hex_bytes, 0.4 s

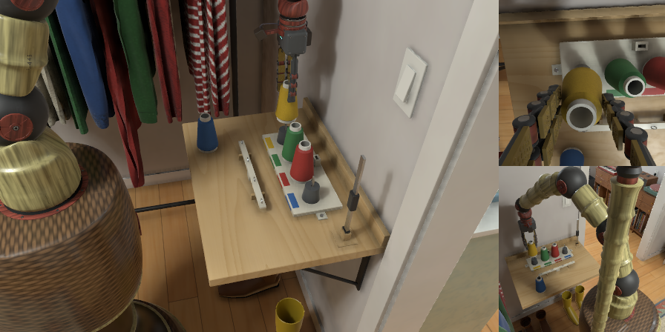R 103 594 971, 1 100 1, 21 1 -98, 47. Base. Camera 786, 0 67 74, 100 0 0

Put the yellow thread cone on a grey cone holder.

8007F9A76800800800B46800800800
